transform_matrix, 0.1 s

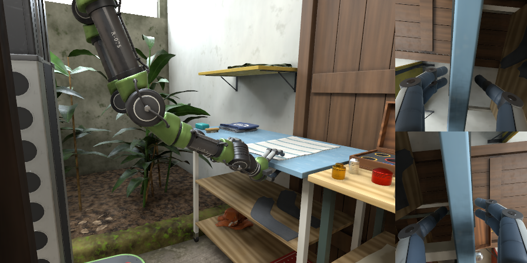R 721 -184 788, 97 26 3, -3 -1 100, 50, tips 0 -34 145, 12 33 147, -12 33 147. L 685 47 788, 100 2 4, 4 0 -100, 50, tips 0 34 146, 12 -33 147, -12 -33 147. Base. Camera 95 -903 1073, 36 92 -18, 93 -37 0
right matrix: -0.257 -0.034 0.966 0.721 0.966 -0.009 0.257 -0.184 -0.001 0.999 0.035 0.788; gripper: 0.050; thumb: 0.000 -0.034 0.145; index: 0.012 0.033 0.147; middle: -0.012 0.033 0.147
left matrix: 0.018 0.035 0.999 0.685 -1.000 0.000 0.018 0.047 0.000 -0.999 0.035 0.788; gripper: 0.050; thumb: 0.000 0.034 0.146; index: 0.012 -0.033 0.147; middle: -0.012 -0.033 0.147
base: 0.000 0.000 0.000

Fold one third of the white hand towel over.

right matrix: -0.258 -0.033 0.966 0.721 0.966 -0.009 0.257 -0.185 0.000 0.999 0.034 0.785
left matrix: 0.018 0.035 0.999 0.685 -1.000 0.001 0.018 0.047 0.000 -0.999 0.035 0.786
